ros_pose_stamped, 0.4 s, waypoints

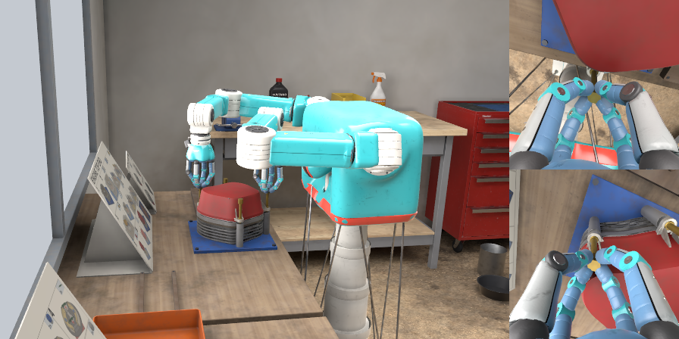R 468 -89 979, 0 0 -100, -92 39 0, 8, tips 0 -11 124, 12 0 124, 0 11 124, -12 0 123. L 270 -27 978, 1 0 -100, 87 -49 1, 9, tips 0 10 124, 10 0 123, 0 -12 123, -11 0 123. Base. Camera 600 1528 1469, -18 -95 -26, -98 17 3
right_pose: {position: {x: 0.4684, y: -0.0893, z: 0.9790}, orientation: {x: -0.551, y: 0.835, z: 0.001, w: 0.003}}
right_gripper: {position: 0.0081}
right_thumb: {thumb_x: 0.0000, thumb_y: -0.0109, thumb_z: 0.1237}
right_index: {index_x: 0.0116, index_y: 0.0000, index_z: 0.1237}
right_middle: {middle_x: 0.0000, middle_y: 0.0105, middle_z: 0.1236}
right_ring: {ring_x: -0.0115, ring_y: 0.0000, ring_z: 0.1232}
left_pose: {position: {x: 0.2702, y: -0.0270, z: 0.9775}, orientation: {x: 0.864, y: 0.504, z: 0.002, w: 0.003}}
left_gripper: {position: 0.0091}
left_thumb: {thumb_x: 0.0000, thumb_y: 0.0103, thumb_z: 0.1235}
left_index: {index_x: 0.0097, index_y: 0.0000, index_z: 0.1231}
left_middle: {middle_x: 0.0000, middle_y: -0.0122, middle_z: 0.1229}
left_ring: {ring_x: -0.0115, ring_y: 0.0000, ring_z: 0.1226}
base: {forward: 0.0000, left: 0.0000, turn_left: 0.000}

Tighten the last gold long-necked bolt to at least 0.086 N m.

right_pose: {position: {x: 0.4678, y: -0.0905, z: 0.9795}, orientation: {x: -0.140, y: 0.990, z: 0.003, w: -0.001}}
right_gripper: {position: 0.0000}
right_thumb: {thumb_x: 0.0000, thumb_y: 0.0021, thumb_z: 0.1156}
right_index: {index_x: -0.0080, index_y: 0.0000, index_z: 0.1122}
right_middle: {middle_x: 0.0000, middle_y: -0.0080, middle_z: 0.1120}
right_ring: {ring_x: 0.0060, ring_y: 0.0000, ring_z: 0.1127}
left_pose: {position: {x: 0.2689, y: -0.0267, z: 0.9782}, orientation: {x: 0.996, y: 0.086, z: 0.003, w: 0.004}}
left_gripper: {position: 0.0000}
left_thumb: {thumb_x: 0.0000, thumb_y: -0.0031, thumb_z: 0.1159}
left_index: {index_x: -0.0077, index_y: 0.0000, index_z: 0.1125}
left_middle: {middle_x: 0.0000, middle_y: 0.0053, middle_z: 0.1129}
left_ring: {ring_x: 0.0045, ring_y: 0.0000, ring_z: 0.1131}
